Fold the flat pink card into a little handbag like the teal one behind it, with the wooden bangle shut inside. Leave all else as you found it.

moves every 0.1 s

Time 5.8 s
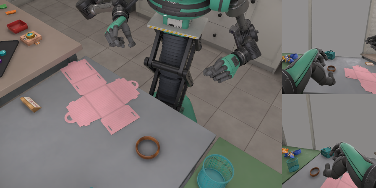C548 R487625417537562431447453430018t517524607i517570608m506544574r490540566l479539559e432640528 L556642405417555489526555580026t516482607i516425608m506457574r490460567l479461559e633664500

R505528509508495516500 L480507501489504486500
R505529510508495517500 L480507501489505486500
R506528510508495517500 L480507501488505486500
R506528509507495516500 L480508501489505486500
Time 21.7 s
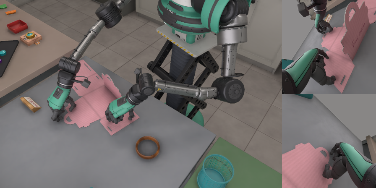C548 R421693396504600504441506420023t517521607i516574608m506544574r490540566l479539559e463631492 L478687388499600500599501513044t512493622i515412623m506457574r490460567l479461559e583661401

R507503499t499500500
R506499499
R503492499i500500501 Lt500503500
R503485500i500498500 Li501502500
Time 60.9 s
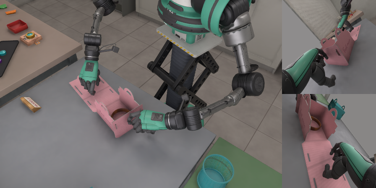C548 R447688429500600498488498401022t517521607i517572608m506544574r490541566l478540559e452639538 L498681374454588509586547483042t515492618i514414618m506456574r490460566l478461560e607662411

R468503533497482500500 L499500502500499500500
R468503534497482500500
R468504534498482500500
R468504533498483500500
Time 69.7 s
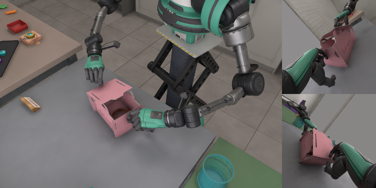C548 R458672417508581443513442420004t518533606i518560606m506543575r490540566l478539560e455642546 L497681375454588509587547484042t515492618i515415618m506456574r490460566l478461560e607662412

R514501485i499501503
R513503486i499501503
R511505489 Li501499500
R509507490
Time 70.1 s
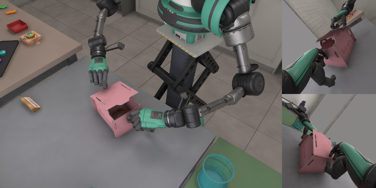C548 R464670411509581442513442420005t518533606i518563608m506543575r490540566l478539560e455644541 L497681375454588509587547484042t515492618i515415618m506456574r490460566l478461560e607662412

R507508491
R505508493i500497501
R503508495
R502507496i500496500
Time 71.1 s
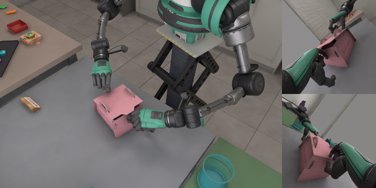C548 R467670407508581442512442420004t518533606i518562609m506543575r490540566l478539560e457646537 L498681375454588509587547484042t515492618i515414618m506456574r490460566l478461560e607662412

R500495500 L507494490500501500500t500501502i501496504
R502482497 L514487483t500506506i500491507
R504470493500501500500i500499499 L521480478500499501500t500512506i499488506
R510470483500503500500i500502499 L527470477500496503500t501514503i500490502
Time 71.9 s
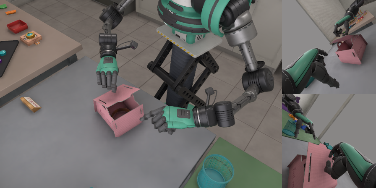C548 R476655391504582443506443418004t517533606i518560608m506543575r490540566l478539560e461650521 L515659360445584504583555493072t516512623i515394623m506456574r490460566l478461560e615658411

R515505477500503500500 L511483492500497502500
R512513484 L505492497
R509516488 L501497499500500500500
R507517491
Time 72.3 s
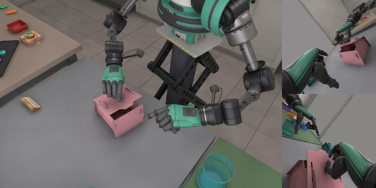C548 R480660384503582443504443418004t517533606i518561608m506543575r490540566l478539560e467653513 L517656358444583504583556494072t515512623i515394624m506456574r490460566l478461560e616657411

R506517494
R504514496
R501509498
R500506500
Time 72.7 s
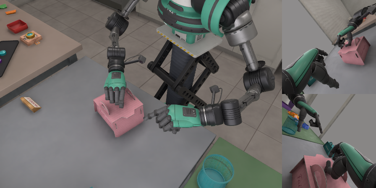C548 R482665382503582443505443418003t517533606i518561608m506543575r490540566l478539560e469654512 L517656358444583504583556494072t515512623i515394624m506456574r490460566l478461560e616657411

R500504500t500500501
R500504500
hold
Rt500498501
hold
Rt501497501 L500500500
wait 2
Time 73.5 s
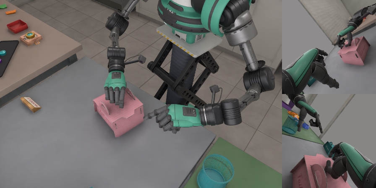C548 R482665383503582443505443418002t517534606i518561608m506543575r490540566l478539560e469655512 L517656359444583504583556494072t515512623i515394624m506456574r490460566l478461560e616657411

R500500499
R500495500t500494502i499502500
R499485501t500488503i499508500
R496477505t499485500i498513500
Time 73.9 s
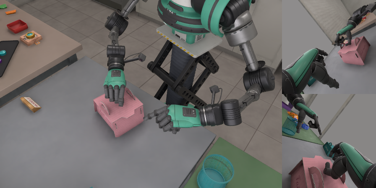C548 R481661383503582443504443418014t518525608i517566608m506543575r490540566l478539560e468654512 L517656358444583504583556494072t515512623i515394624m506456574r490460566l478461560e616657411

R492475514499501500500t498486500i498516501
R489478523499502500500t497486507i498516509
R486485534500503500500t499488514i499516517
R485490542500504500500t501485514i500513514
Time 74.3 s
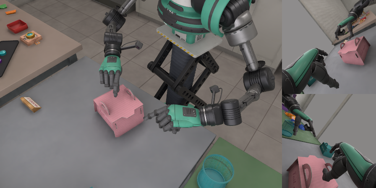C548 R476653394501582442502442418044t516507619i515589622m506543575r490540566l478539560e465653519 L517656358444583504583556494072t515512623i515394624m506456574r490460566l478461560e616657411

R484493546500505500500t502483508i500514506e492501544
R485493546500506500500t501485502i500511500e494499545
R485494546500506500500i500510499
R484494546500506500500t498494499i500506499
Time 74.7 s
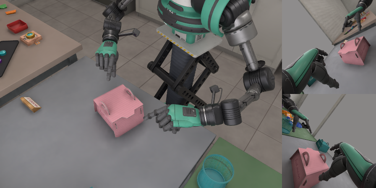C548 R470651413496581442495442419068t517490623i515604624m506543575r490540566l478539560e463653537 L517656358444583504583556494072t515512623i515394624m506456574r490460566l478461560e616657411

R484494546500506500500
R484494546500506500500
R486494543500505500500
R487495538500504500500
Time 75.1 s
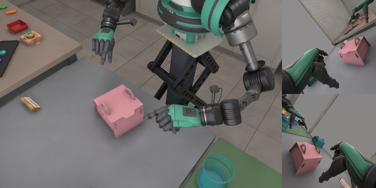C548 R464648431491581442489441420071t515488623i515605624m506543575r490540566l478539560e463649557 L517656359444583504583556494072t515512623i515394624m506456574r490460566l478461560e616657411

R490496527500503500500
R494498517500502500500
R497499508
hold
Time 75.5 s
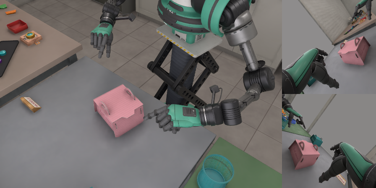C548 R462647438490581442487441420071t515488623i515605624m506543575r490540566l478539560e464644567 L517656359444583504583556494072t515512623i515394624m506456574r490460566l478461560e616657411

hold
R500500500
hold
hold
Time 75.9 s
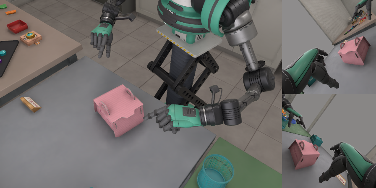C548 R462647438490581442487441420071t515488623i515605624m506543575r490540566l478539560e464643567 L517656359444583504583556494072t515512623i515394624m506456574r490460566l478461560e616657411

hold
hold
hold
hold
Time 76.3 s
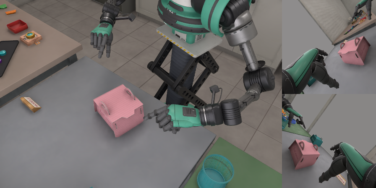C548 R462647438490581442487441420071t515488623i515605624m506543575r490540566l478539560e464643567 L517656358444583504583556494072t515512623i515394624m506456574r490460566l478461560e616657411

done
